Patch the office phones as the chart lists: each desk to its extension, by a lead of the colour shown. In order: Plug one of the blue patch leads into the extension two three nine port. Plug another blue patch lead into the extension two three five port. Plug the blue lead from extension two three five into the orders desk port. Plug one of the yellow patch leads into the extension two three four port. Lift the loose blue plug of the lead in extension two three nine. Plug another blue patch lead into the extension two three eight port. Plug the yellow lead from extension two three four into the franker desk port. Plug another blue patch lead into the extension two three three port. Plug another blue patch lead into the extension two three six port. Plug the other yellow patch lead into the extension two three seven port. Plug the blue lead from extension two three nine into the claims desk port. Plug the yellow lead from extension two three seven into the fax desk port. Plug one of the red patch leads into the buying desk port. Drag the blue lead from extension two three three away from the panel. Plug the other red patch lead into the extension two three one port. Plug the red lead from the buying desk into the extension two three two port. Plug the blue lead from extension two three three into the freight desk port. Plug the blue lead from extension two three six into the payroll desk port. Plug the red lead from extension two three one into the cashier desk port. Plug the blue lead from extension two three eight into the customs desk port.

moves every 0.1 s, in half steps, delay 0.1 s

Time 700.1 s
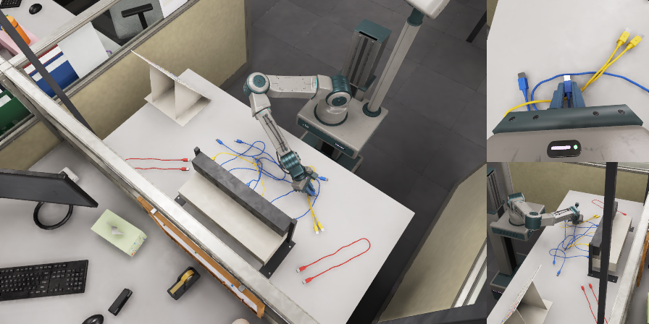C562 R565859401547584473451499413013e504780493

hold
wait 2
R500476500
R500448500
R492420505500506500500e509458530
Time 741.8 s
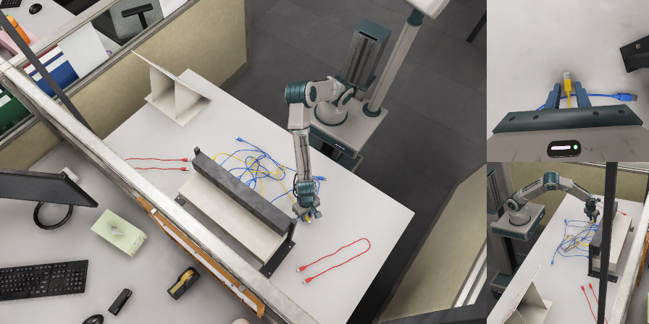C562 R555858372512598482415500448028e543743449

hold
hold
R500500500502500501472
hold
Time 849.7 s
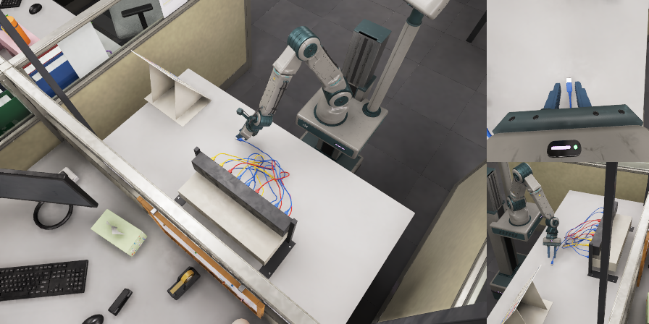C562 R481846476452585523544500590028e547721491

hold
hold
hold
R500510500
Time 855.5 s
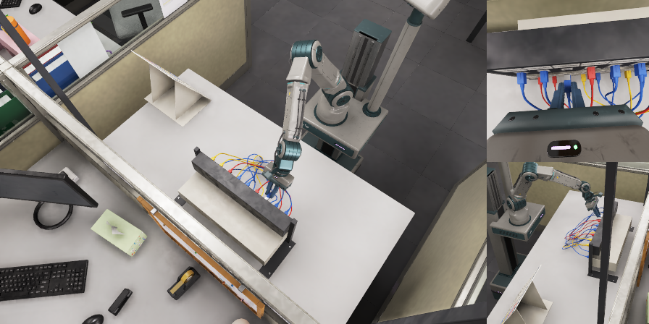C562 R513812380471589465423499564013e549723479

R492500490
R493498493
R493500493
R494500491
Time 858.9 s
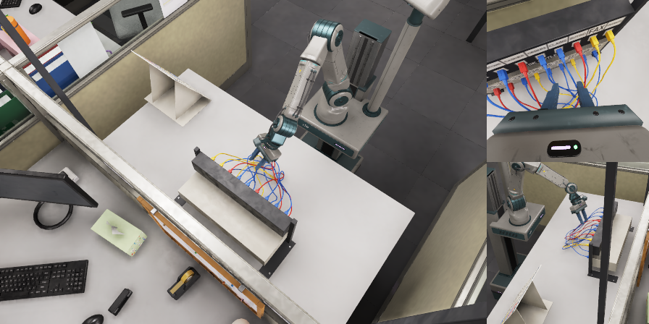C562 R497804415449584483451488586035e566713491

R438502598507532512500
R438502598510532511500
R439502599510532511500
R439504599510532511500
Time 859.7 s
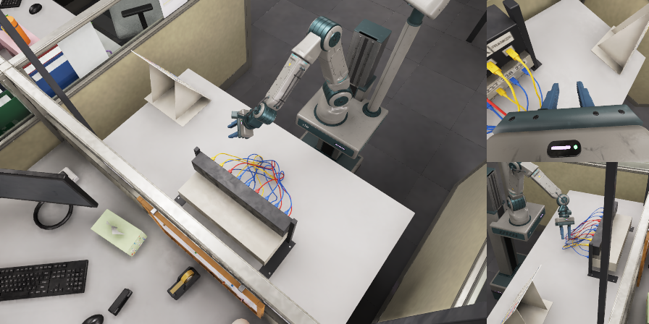C562 R472805455436575519496473596035e565713493

R442502598512530508500
R443502597512530508500
R444502599513530506500
R444502599513530506500
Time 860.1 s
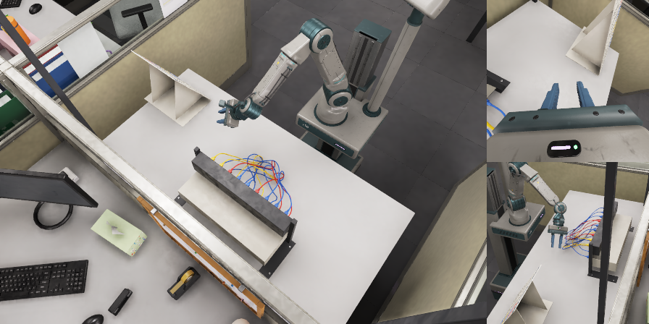C562 R460806476439569539519465592035e557715494

R444502599514530504500e446528510
R445500598514530504500
R445502598514530504500
R446502596515530502500
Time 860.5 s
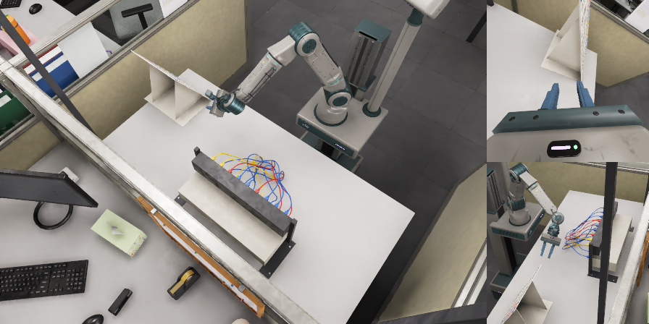C562 R448806497448563557539457582035e547721496

R449510591513528501500
R453524584512526500500
R466536561509518501500e447544509
R482544531504510500500
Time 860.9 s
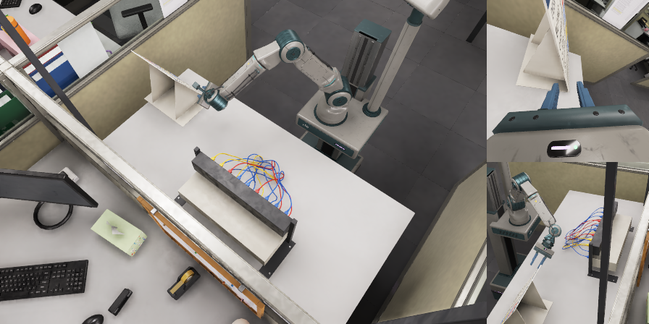C562 R438809515460557572554451569035e535729497

R495536511
hold
R501504498
hold
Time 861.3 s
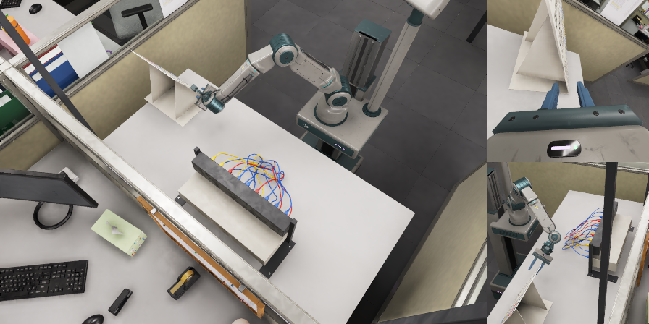C562 R437815517462556574556450567035e530734497

hold
R486500507
R469498516
R458500521501500498500
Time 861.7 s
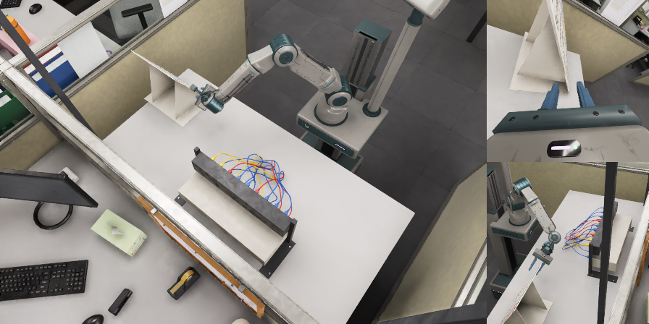C562 R435815518462556574556450567035e529734497

R460500522
R468508524
R476514527
R482518529
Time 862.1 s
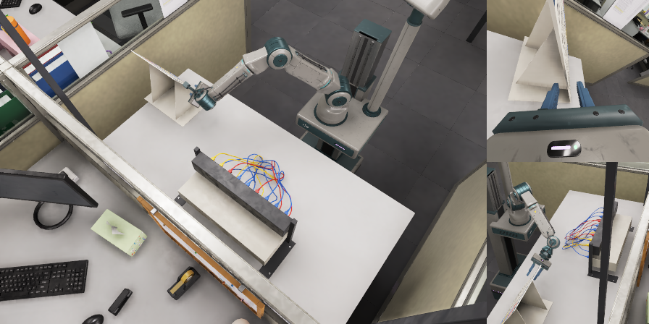C562 R427816523462556574555449566035e525739499

R487516525
R492512516
R497504505
hold
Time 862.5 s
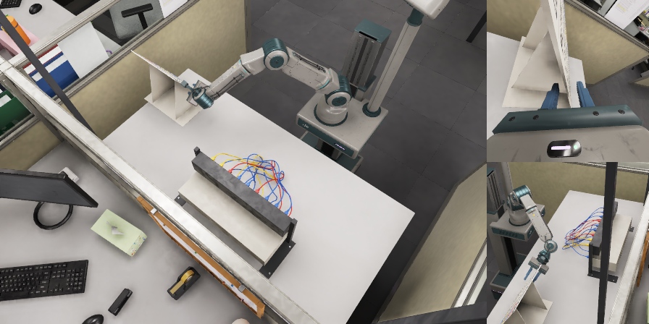C562 R425819527462556574555449566035e522742500

hold
R501500498500500500465
hold
hold
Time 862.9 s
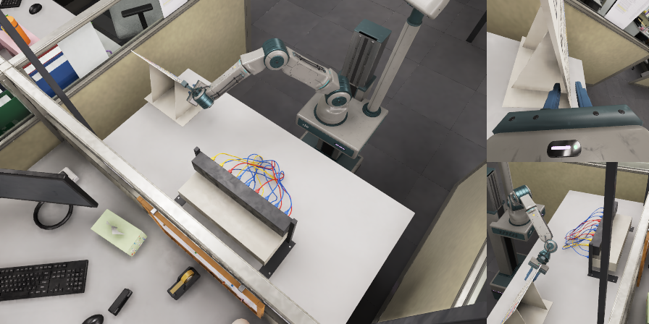C562 R425819527462556574555449566014e522742500

hold
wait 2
R501500498
R512500489
R525500476e512484496
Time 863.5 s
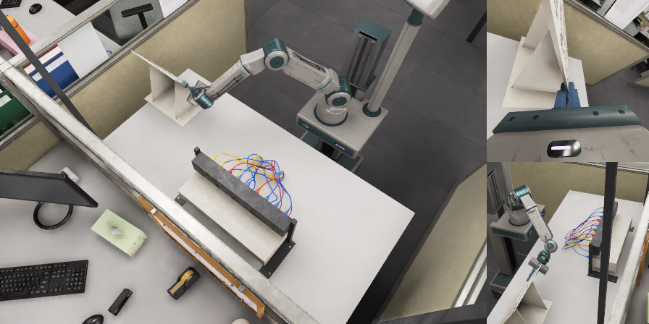C562 R425819527462555574555449566003e522742500

R535500463e517480492
R540500459e519480489
R543500459
R543500459
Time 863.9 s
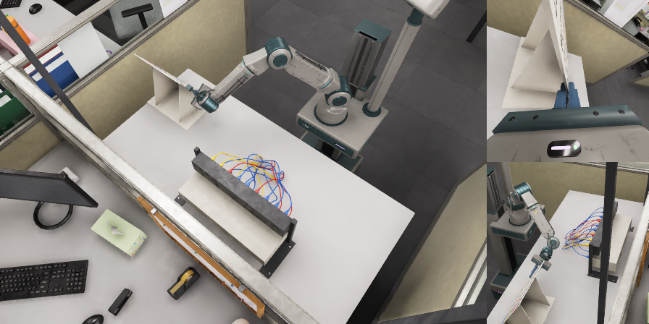C562 R431819521462555574555449566003e525738498

R542500460
R542500460
R543498459
R541498458
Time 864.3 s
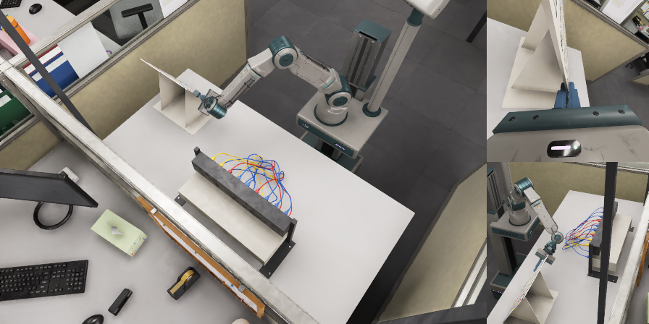C562 R440819512462555574555450566003e529734494

R540500459500500500500
R540500459e514488490
R542498460
R541498462
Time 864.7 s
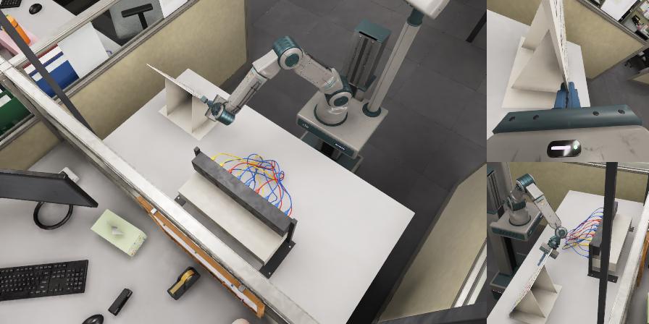C562 R448819504462555574555450566003e533731491

R542498460
R541500458
R542500460
R542500460
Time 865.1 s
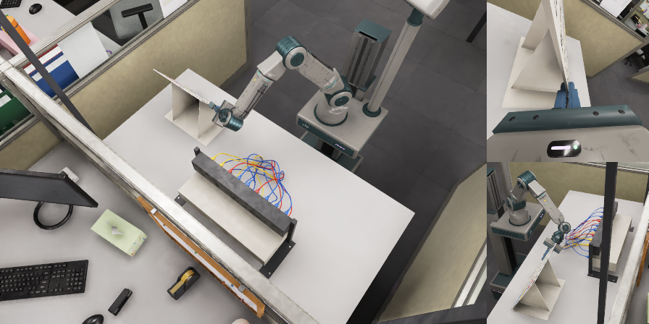C562 R457819495462555574555450566003e537729488

R542498460
R540498459
R534498465
R527500472e506498494
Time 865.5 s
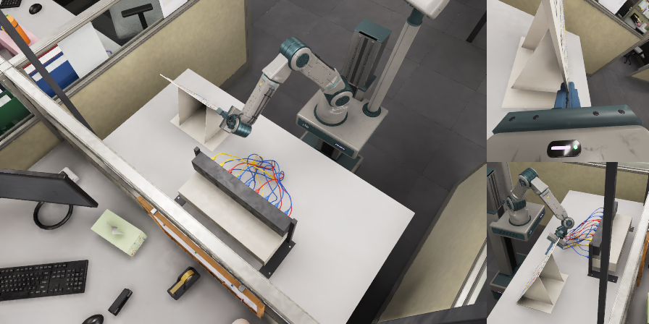C562 R465819487462556574555450566003e540727484

R517498485
hold
hold
hold
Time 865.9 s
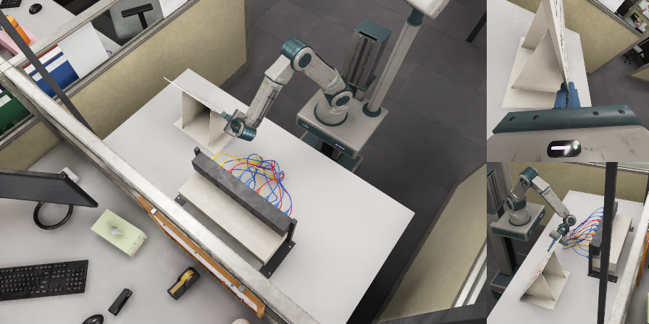C562 R469819483462556574555450567003e541727484

R500500500500500500540
R500500500500500500540
R500500500500500500540
R500500500500500500512
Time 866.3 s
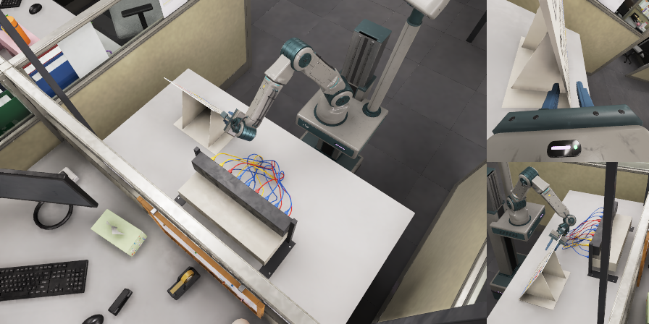C562 R469819483462556574555450567043e541727484

hold
hold
R501500498
R515496488
R529490476
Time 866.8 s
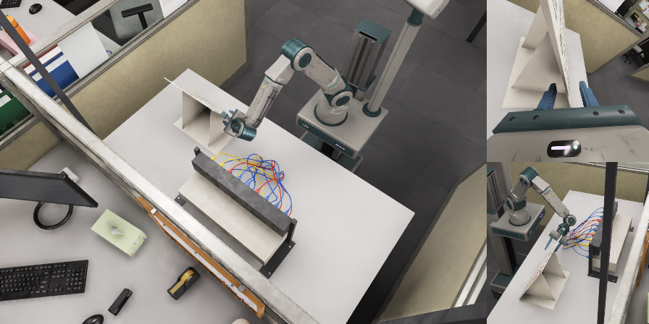C562 R469819483462556574555450567045e541727484

R540486466
R545484467
R549476475
R554464487
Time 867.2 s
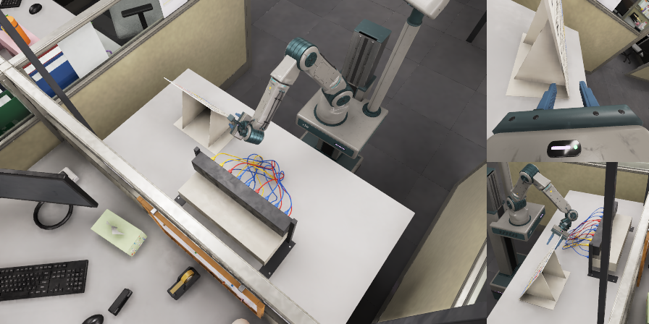C562 R478816477462556574555450567045e545725481

R555454507
R556446524
R555440533
R555440533
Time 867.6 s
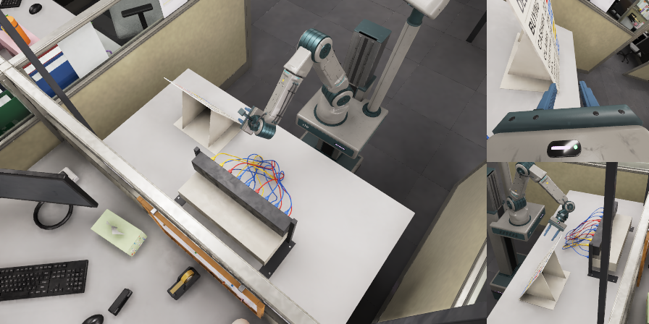C562 R489806479461556573555450567045e556718484

R553442532
R553444532
R545452526502502501500
R532464520
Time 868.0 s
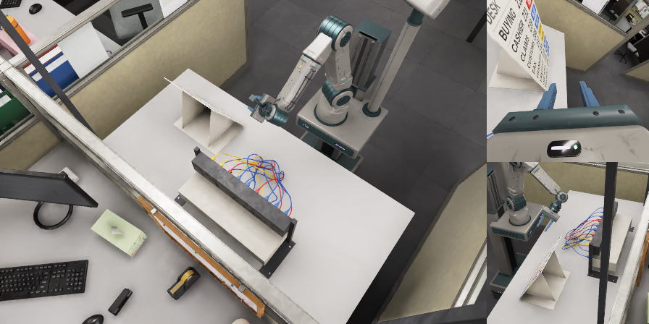C562 R500794485461556573555450567045e573710491

R515482510
hold
hold
hold
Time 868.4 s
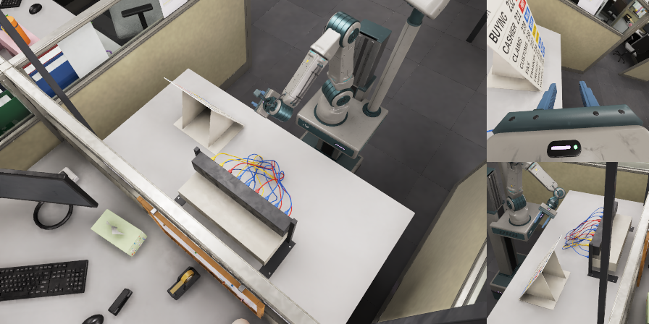C562 R503791487462556574556450566045e580709493

hold
hold
hold
hold
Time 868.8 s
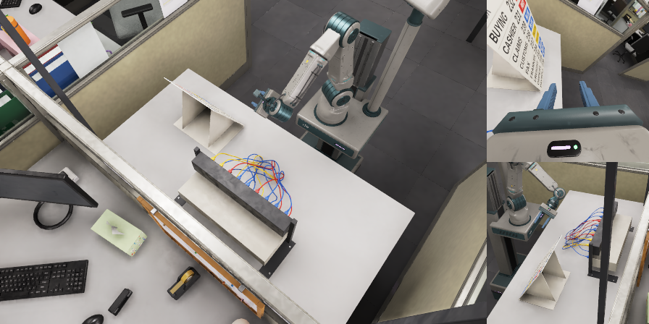C562 R503791487462555574556450566045e580709493

hold
hold
hold
hold
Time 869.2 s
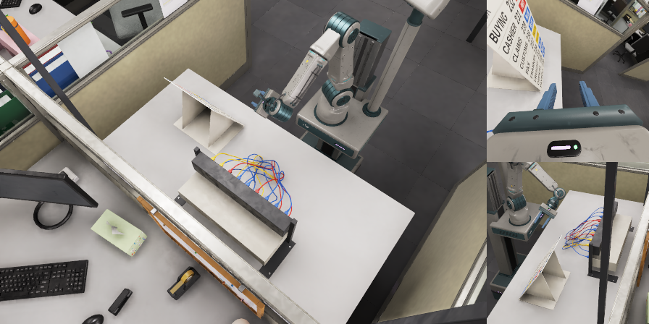C562 R503791487462555574556450566045e580709493

done
